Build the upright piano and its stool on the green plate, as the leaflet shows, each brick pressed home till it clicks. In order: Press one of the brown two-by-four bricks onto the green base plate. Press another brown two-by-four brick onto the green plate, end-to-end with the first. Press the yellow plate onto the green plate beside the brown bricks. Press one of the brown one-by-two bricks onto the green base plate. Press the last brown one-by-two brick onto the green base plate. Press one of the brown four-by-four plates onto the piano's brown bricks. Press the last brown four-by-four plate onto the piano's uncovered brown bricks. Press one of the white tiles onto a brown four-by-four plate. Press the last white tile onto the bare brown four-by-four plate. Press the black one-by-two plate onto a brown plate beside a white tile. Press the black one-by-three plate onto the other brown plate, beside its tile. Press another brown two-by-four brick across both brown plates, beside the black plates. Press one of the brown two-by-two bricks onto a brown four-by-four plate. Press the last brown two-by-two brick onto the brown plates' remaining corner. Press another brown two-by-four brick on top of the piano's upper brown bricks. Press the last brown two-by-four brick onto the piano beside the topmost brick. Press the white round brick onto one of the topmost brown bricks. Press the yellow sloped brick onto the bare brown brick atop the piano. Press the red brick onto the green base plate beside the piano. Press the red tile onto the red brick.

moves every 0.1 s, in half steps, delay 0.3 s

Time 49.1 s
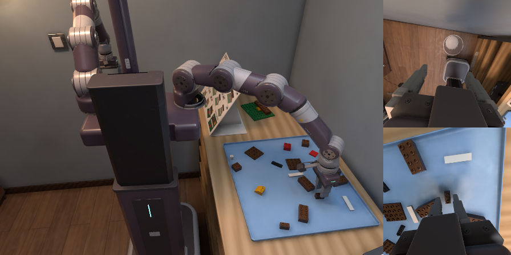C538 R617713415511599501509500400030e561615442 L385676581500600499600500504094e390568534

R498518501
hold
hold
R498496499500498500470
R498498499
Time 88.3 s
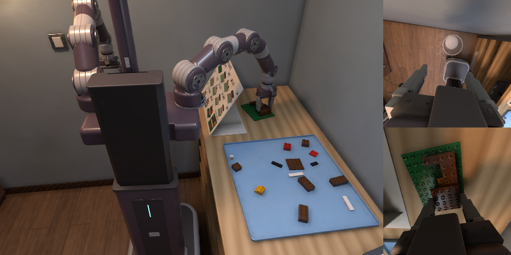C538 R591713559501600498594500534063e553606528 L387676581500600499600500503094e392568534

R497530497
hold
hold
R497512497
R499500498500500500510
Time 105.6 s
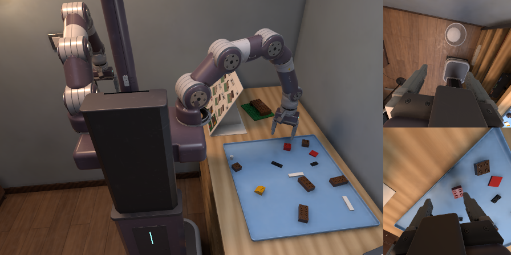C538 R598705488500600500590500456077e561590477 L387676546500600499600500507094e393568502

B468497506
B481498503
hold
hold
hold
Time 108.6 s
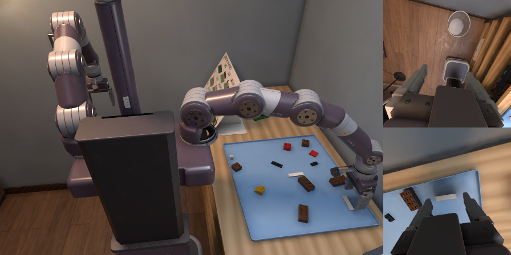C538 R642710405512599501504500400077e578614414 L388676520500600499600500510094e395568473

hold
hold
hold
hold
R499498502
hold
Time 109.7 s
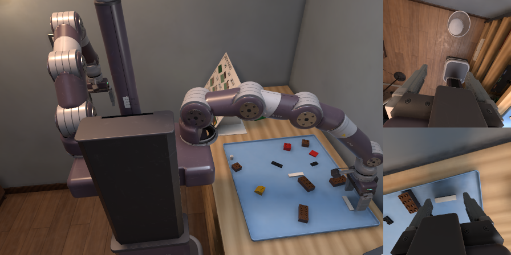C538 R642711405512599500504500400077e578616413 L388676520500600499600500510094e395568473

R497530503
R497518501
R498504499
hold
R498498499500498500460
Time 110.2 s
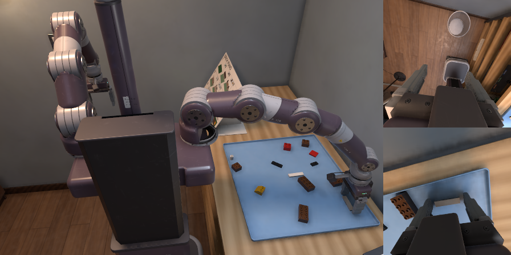C538 R641719406512599500504500400077e578622414 L388676520500600499600500510094e395568473

R498498499500498500460
R498498499500500500460
R498498499500500500490
R498498499501500498490
R498498499501500498490
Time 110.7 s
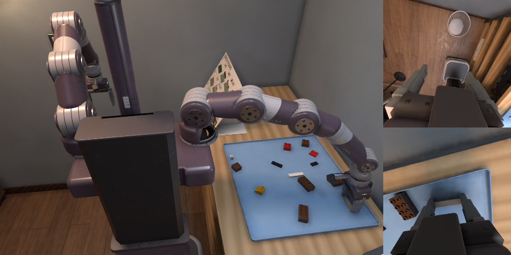C538 R641719406512599501504500400063e578623414 L388676520500600499600500510094e395568473

hold
hold
R494474504499494502500
R489452513497488501500
R476448532497478501500
R465454551497468503500
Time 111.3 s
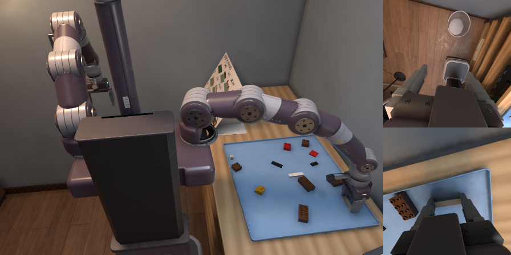C538 R641719406512599501504500400063e578622414 L388676520500600499600500510094e395568473

R459462562497464503500
R458472566497464503500
R459480562496464505500
R463484559496462505500
R464486555499462504500
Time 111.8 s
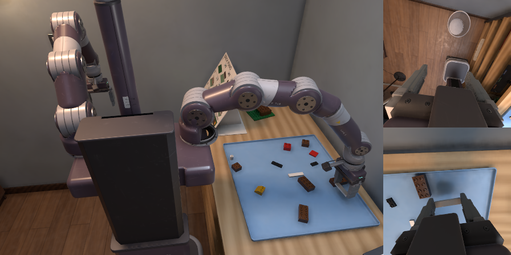C538 R635708417512599500527497404063e576605420 L387676520500600499600500510094e395568473

R465488553499464504500
R465490551497464503500
R465492551497464503500
R468492550499464504500
R468492548499462504500
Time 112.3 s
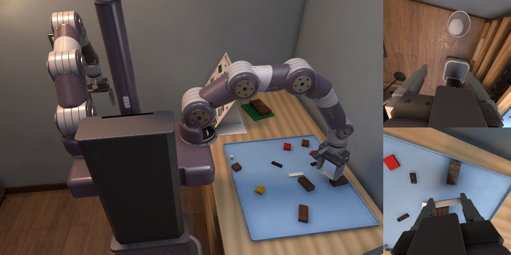C538 R625704433508600500558495419063e573596430 L388676520500600499600500510094e395568473

R469494546499464502500
R469494546499464502500
R467494548499464504500
R468494550499464504500
R465496551499464504500
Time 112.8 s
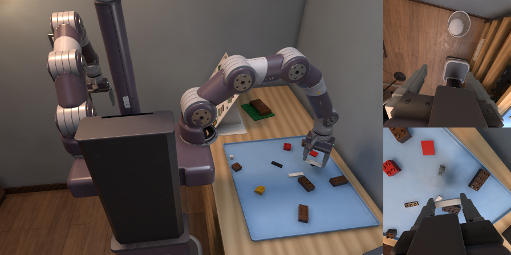C538 R617702447506600500583495444063e570591438 L388676520500600499600500510094e395568473

R465496551499464502500
R464496555499464502500
R461496556501464503500
R460498560501464503500
R459500562501464503500
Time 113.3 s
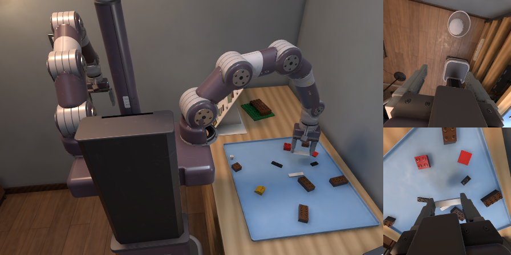C538 R608702461503600500597497476063e566589448 L388676520500600499600500510094e396568473

R463502559501468504500
R465504551501474503500
R473504541501478503500
R479506531500484500500
R485510518500490500500
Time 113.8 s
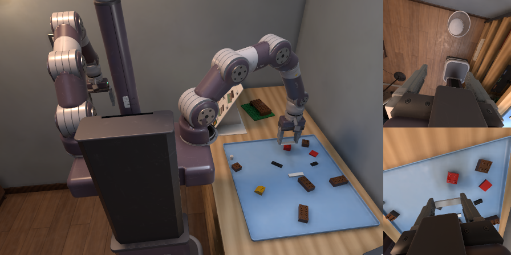C538 R598702478501600500600499509063e561588458 L388676520500600499600500510094e396568473

R490512509502494501500
hold
hold
hold
hold
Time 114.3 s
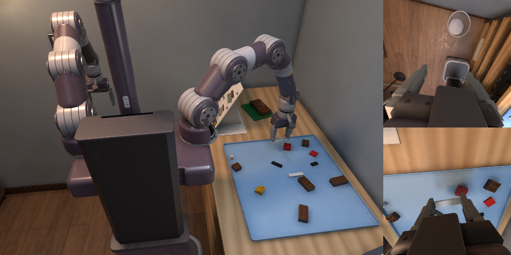C538 R593705486500600500597500523063e559590464 L388676520500600499600500510094e396568473

hold
hold
R499498497
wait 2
B503500499
B512501498
B524502496
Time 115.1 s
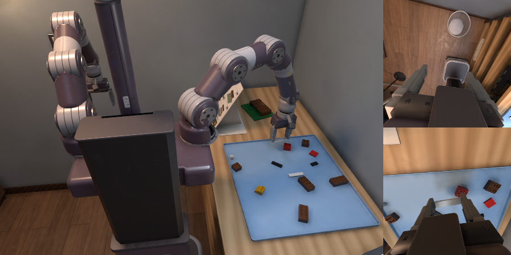C538 R593705486500600500597500523063e559590464 L388676520500600499600500510094e396568473

R496498505498500499500 B536503493
B546504491
B553505490
B558505489
B559505489
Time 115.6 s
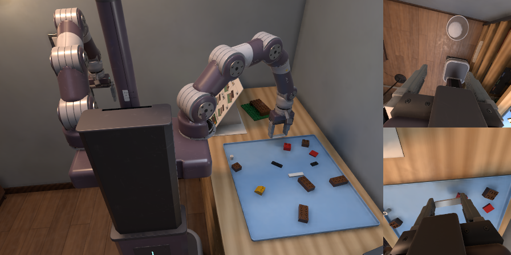C538 R592705495500600501598500521063e558590472 L387676533500600500600500508094e395568484

B558505490
B553505490
R499498496 B546504491
B535503493
B523502496
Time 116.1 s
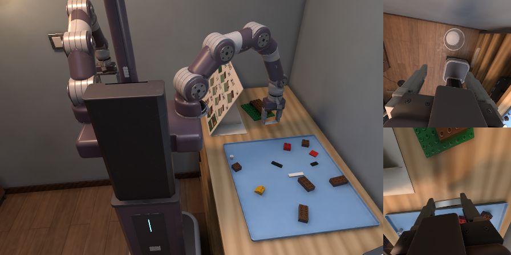C538 R590705521500600500598500518063e555590498 L387676567500600499600500504094e392568516

B511501498
hold
hold
hold
hold
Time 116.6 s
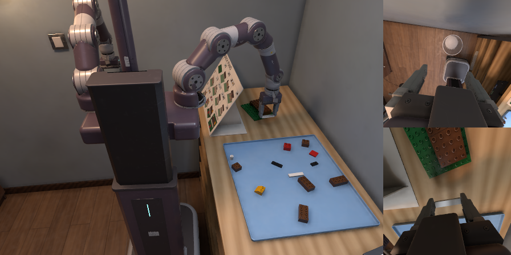C538 R589705532500600500599500516063e554590512 L387676582500600499600500502094e392567534

R496500514500494500500
R494500521500486500500
R494498521499474502500
R493498519499466502500
R493498519501464502500
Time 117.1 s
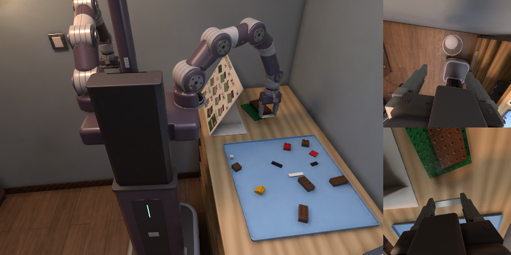C538 R589705533500600500598500519063e554591513 L387676582500600499600500503094e392568534

R493500517501464502500
R494500515499464502500
R496498515501464502500
R496498515501462502500
R494498513501462502500
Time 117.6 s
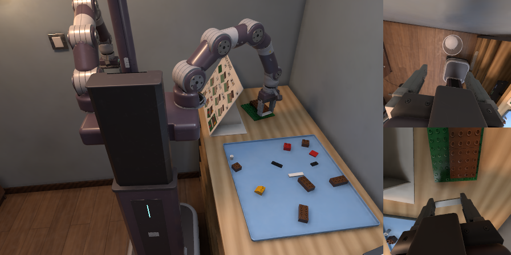C538 R588706539498600499587503549063e553593516 L387676581500600499600500502094e392568534

R494498513501464502500
R494500513501464502500
R496500514501464502500
R496498514501462502500
R495498511501462502500
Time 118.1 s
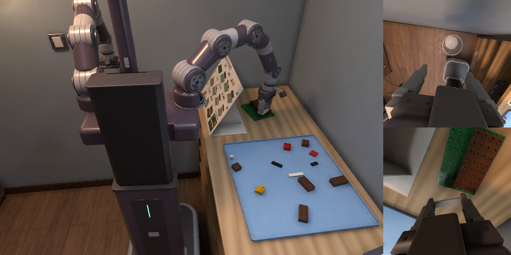C538 R587706543495600498565504576063e553594519 L387676581500600499600500502094e392568534

R495498511501464502500
R494498513503464503500
R496498514503464503500
R496498514503464503500
R494498513503464503500 L499498498
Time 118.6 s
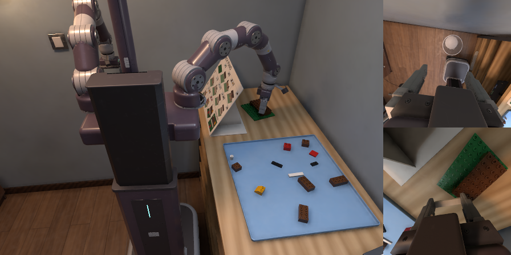C538 R586706547493600497533505594063e553596521 L387676581500600499600500502094e392568534

R494498515503462503500
R494500515501462502500
R496500515501466502500
R495498517503466503500
R496498515503470503500
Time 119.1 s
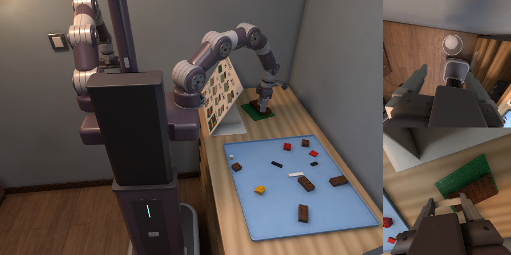C538 R585706552491600497498503600063e552599524 L387676581500600499600500502094e392568534

R495498511503476503500
R496498507503484503500
R497498505502488501500
R496498507500492500500
R496500507500496500500
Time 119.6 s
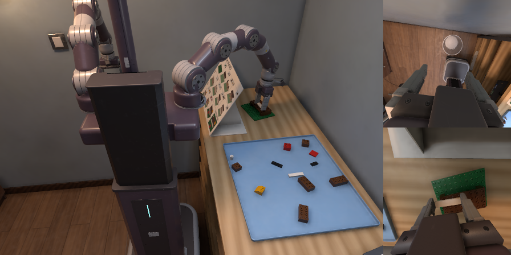C538 R584707556489599496471501596063e552601526 L387676581500600499600500502094e392568534

R499502504
R500504500
R499504498
hold
hold
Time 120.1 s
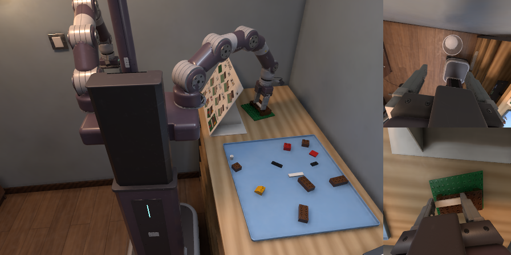C538 R584708558489599496466500594063e552603527 L387676581500600499600500502094e392568534

hold
R496506499
R496516501
R498516499
R498510499501498498500
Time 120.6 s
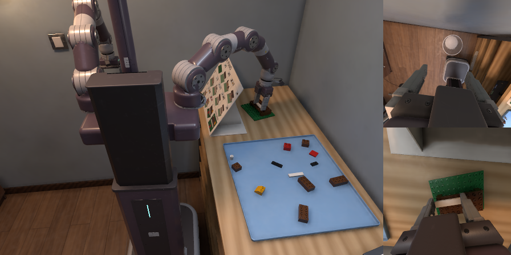C538 R584708558489599496466500594063e552603527 L387676581500600499600500502094e392568534

R499510498
R497516497500500500500
R497518497
hold
hold
